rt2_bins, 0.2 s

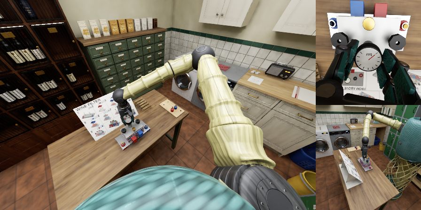R 650 -11 186, 0 0 -100, -10 99 0, 47. Base. Camera 126 -32 811, 66 -27 -70, -38 -92 0

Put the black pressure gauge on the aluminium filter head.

0 128 127 128 128 128 128 171 128 128 128
